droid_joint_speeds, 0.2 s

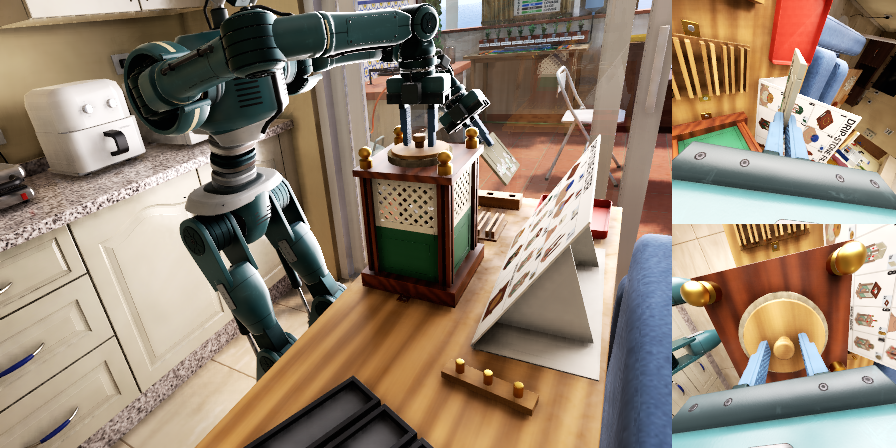R joints 103 10 -98 74 -76 89 151, 504 -7 303, -1 0 -100, 100 2 -1, 40. L joints 88 60 -101 106 -122 45 -33, 570 252 221, 63 -18 -75, 77 0 64, 5. Torso joints 440. Base. Camera 826 -792 536, -52 74 -43, 85 52 -12

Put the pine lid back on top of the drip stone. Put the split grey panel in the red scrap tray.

[0.06, -0.01, 0.04, -0.03, 0.04, 0.07, -0.01, 0.63, 0.00, 0.00, 0.00, 0.00, 0.00, 0.00, 0.00, 1.00, 0.000, 0.000, 0.000, 0.00]
